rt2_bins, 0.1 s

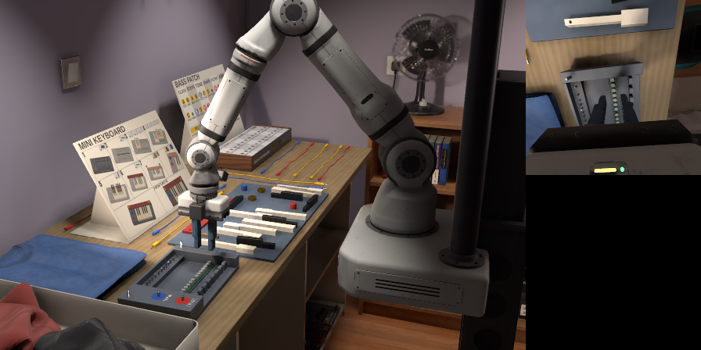R 501 115 83, 1 0 -100, -100 3 -1, 25. Base. Camera -66 1389 718, 30 -90 -32, -95 -32 0

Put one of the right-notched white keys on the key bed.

0 131 112 130 128 127 110 196 128 128 128
